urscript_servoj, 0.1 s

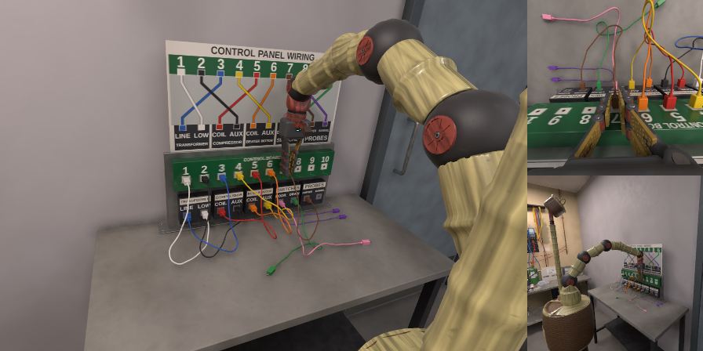R joints 1 38 18 56 0 65 -9, 793 -12 219, 5 0 -100, -14 99 0, 13. Torso joints 260. Base. Camera -115 371 612, 87 -28 -40, -27 -96 8
servoj([0.0191, 0.6644, 0.3127, 0.9820, 0.0072, 1.1311, -0.1627])
rq_move(231)
set_torso([0.260])
set_base([0.000, 0.000, 0.0000])

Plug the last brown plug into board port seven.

servoj([0.0174, 0.6797, 0.3033, 0.9608, 0.0063, 1.1262, -0.1604])
rq_move(255)
set_base([0.000, 0.000, -0.0001])
